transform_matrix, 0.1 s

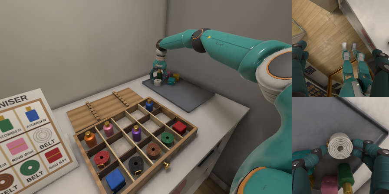R 294 -795 881, 7 -2 -100, 96 -26 8, 50, tips 0 -34 146, 12 33 147, -12 33 147. L 465 201 1062, 1 0 -100, 0 -100 0, 126, tips 0 75 145, 12 -74 147, -12 -74 147. Base. Camera 307 32 1323, 7 -81 -58, -100 -8 -2
right matrix: 0.258 0.963 0.075 0.294 0.966 -0.257 -0.018 -0.795 0.002 0.077 -0.997 0.881; gripper: 0.050; thumb: 0.000 -0.034 0.146; index: 0.012 0.033 0.147; middle: -0.012 0.033 0.147
left matrix: 1.000 0.001 0.009 0.465 0.001 -1.000 -0.001 0.201 0.009 0.001 -1.000 1.062; gripper: 0.126; thumb: 0.000 0.075 0.145; index: 0.012 -0.074 0.147; middle: -0.012 -0.074 0.147
base: 0.000 0.000 0.000

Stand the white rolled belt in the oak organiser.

right gripper: 0.034; thumb: 0.000 -0.024 0.144; index: 0.012 0.026 0.146; middle: -0.012 0.025 0.146
